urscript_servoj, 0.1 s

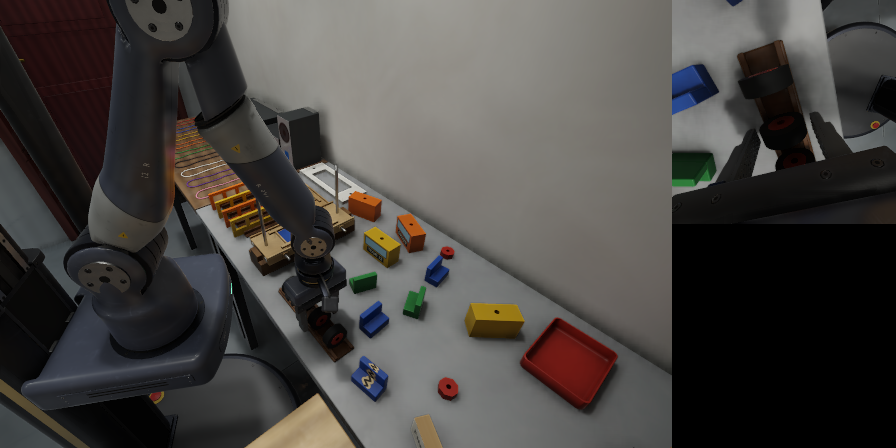R joints 2 34 120 1 26 60, 358 -10 32, 0 0 -100, -89 -46 0, 62. Torso joints 457. Base. Camera 337 -426 594, 12 78 -62, 99 -16 -2
servoj([0.0372, 0.5928, 2.0950, 0.0120, 0.4579, 1.0455])
rq_move(112)
set_torso([0.457])
set_base([0.000, 0.000, 0.0000])

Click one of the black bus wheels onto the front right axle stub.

servoj([0.0399, 0.5921, 2.0944, 0.0109, 0.4604, 1.0439])
rq_move(169)
